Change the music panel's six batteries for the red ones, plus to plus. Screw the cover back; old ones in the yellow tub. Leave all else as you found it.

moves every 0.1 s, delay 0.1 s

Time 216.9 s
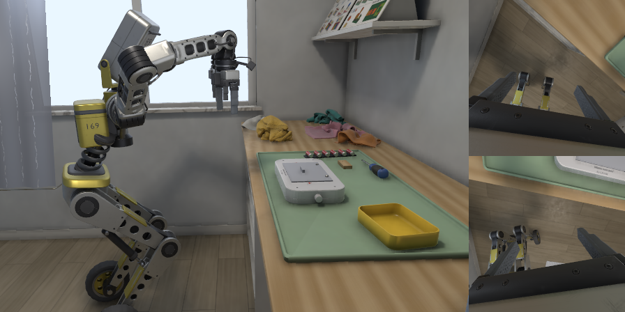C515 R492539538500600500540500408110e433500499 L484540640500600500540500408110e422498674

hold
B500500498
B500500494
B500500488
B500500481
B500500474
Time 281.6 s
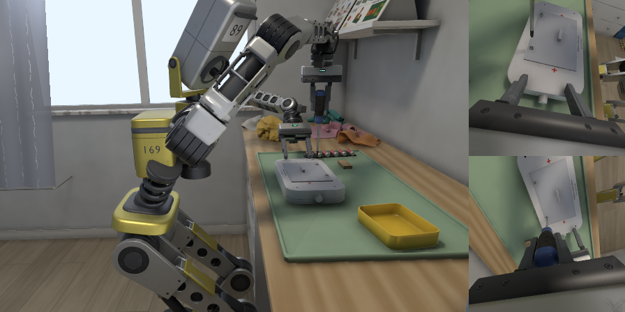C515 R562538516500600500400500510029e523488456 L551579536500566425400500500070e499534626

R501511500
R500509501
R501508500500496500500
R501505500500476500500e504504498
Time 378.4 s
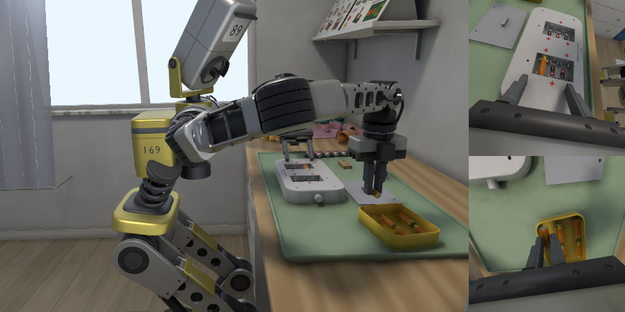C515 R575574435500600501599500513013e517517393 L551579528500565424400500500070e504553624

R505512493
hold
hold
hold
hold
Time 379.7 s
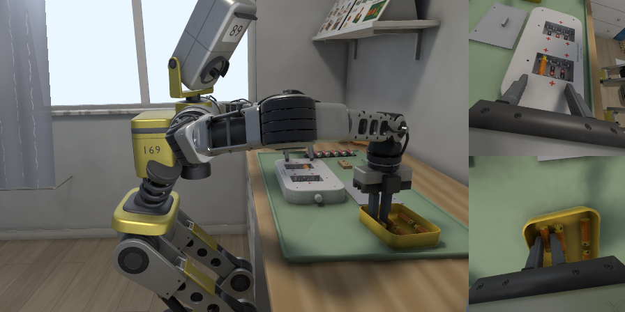C515 R576590432500600500599500514023e518523391 L551579528500565424400500500070e504553624

R501487500e498493501
R500475501e497488502
R499464507500501500500e498485504
R497460517e500483507
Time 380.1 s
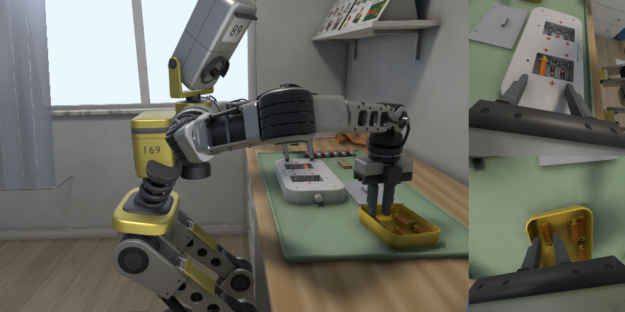C515 R576582433500600500599500515017e518520392 L551579528500565424400500500070e504553624

R493472535500502501500e507484513
R489488552500503501500e515486520
R487498560500503500500e519487525
R486499562500503500500e520487529
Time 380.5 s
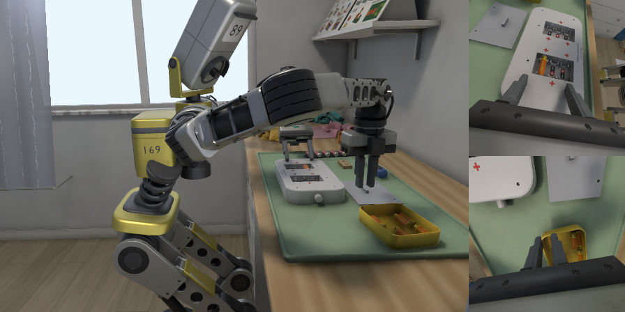C515 R572572450500600500599500511017e520514397 L551579528500565424400500500070e504553624

R486499561500503500500e520487533
R486499561500504500500e520488536
R486500561501504501500e519489540
R487500561501503501500e518491543
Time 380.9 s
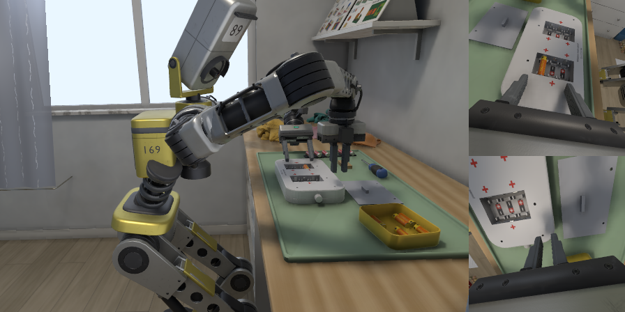C515 R564572476500600499600500506017e529508412 L551579528500565424400500500070e504553624

R487499561500503500500e515492546
R487499561501503500500e513494548
R487499559501503500500e509495548
R488501553e506498546
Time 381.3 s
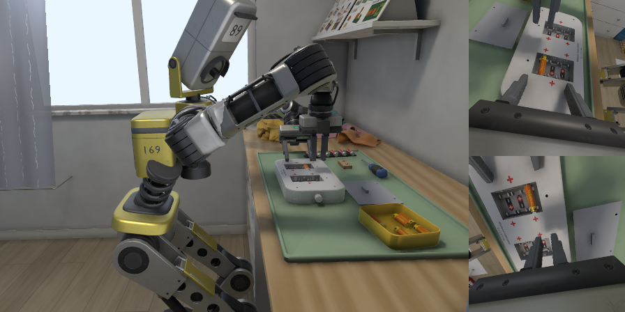C515 R558571502500600500600500501017e535504432 L551579528500565424400500500070e504553624

R492506539500501500500
R496511523
R499509510
hold
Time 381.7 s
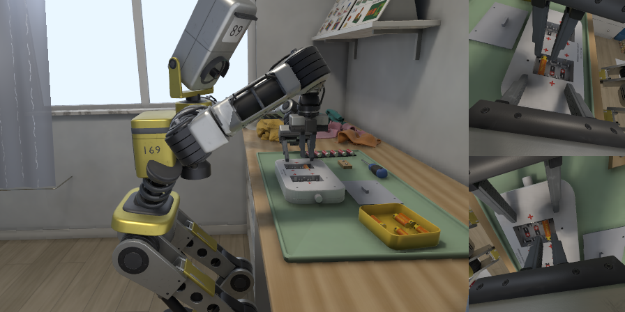C515 R554574517500600500600500500017e537505448 L551579528500565424400500500070e504553624

hold
hold
hold
R501509500
R501517500
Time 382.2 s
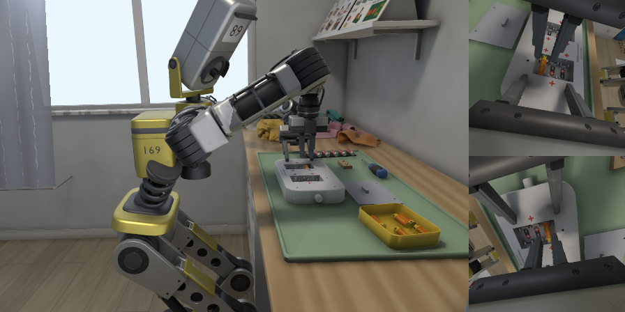C515 R554575517500600500600500500017e537505449 L550579528500565424400500500070e504553624

R501520500
R500517500
R500514500
R501510500
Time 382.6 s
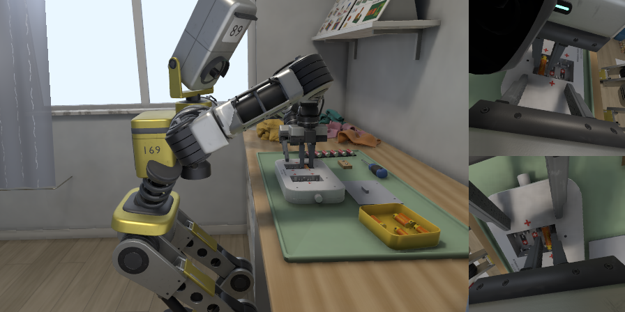C515 R554582517500600500600500500017e539509449 L551579528500565424400500500070e504553624

R501506500e500499501
R500503500500500500483
hold
hold
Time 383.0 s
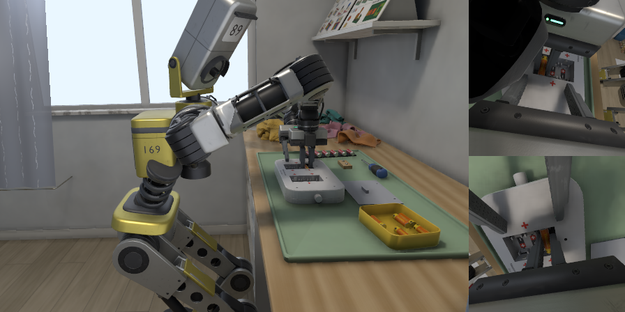C515 R554584517500600500600500500013e539509450 L551579528500565424400500500070e504553624

hold
R500499500
R500495500
R501490500
R502481498
R503474492
